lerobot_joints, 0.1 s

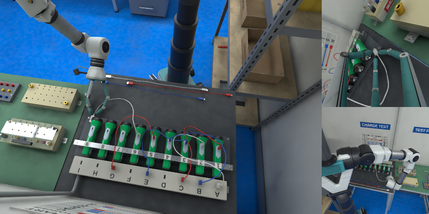R joints 1 81 -95 100 -51 -72 -14, 243 -582 827, 72 -45 -53, -45 29 -85, 23, tips 0 -18 199, 16 9 199, -15 9 199. Torso joints 519. Base. Camera 668 -429 1594, -39 17 -91, 40 92 0
{"j1.pos": 1.4, "j2.pos": 81.1, "j3.pos": -95.5, "j4.pos": 99.6, "j5.pos": -51.4, "j6.pos": -72.3, "j7.pos": -14.1, "grip.pos": 13, "thumb_x.pos": 0.0, "thumb_y.pos": -17.8, "thumb_z.pos": 199.2, "index_x.pos": 15.7, "index_y.pos": 9.3, "index_z.pos": 199.3, "middle_x.pos": -14.6, "middle_y.pos": 8.9, "middle_z.pos": 199.3, "t1.pos": 519.4, "forward.pos": 0.0, "left.pos": 0.0, "turn_left.pos": 0.0}

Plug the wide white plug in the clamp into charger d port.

{"j1.pos": 1.4, "j2.pos": 81.0, "j3.pos": -95.4, "j4.pos": 99.6, "j5.pos": -51.3, "j6.pos": -72.3, "j7.pos": -14.2, "grip.pos": 12, "thumb_x.pos": 0.0, "thumb_y.pos": -16.0, "thumb_z.pos": 199.2, "index_x.pos": 13.8, "index_y.pos": 8.4, "index_z.pos": 199.4, "middle_x.pos": -13.9, "middle_y.pos": 8.1, "middle_z.pos": 199.4, "t1.pos": 519.4, "forward.pos": 0.0, "left.pos": 0.0, "turn_left.pos": 0.0}
